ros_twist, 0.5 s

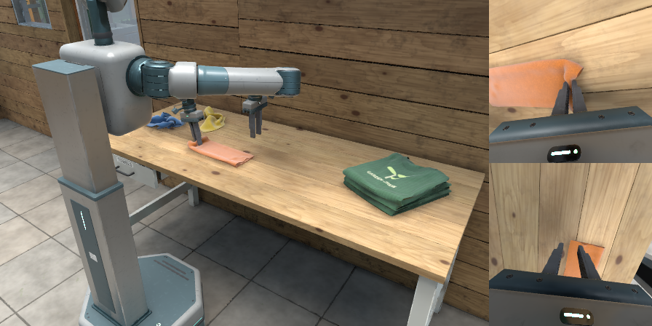R 581 -262 927, 0 0 -100, -100 0 0, 36. L 532 62 817, 0 -22 -98, 6 97 -22, 9. Base. Camera -758 -1207 1648, 70 53 -47, 59 -81 -3

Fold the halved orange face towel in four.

right_twist: {linear: {x: 0.000, y: 0.000, z: 0.000}, angular: {x: 0.00, y: 0.00, z: 0.00}}
right_gripper: {position: 0.036}
left_twist: {linear: {x: -0.006, y: 0.054, z: 0.060}, angular: {x: -0.14, y: 0.02, z: 0.12}}
left_gripper: {position: 0.005}
cmd_vel: {linear: {x: 0.000, y: 0.000}, angular: {z: 0.000}}
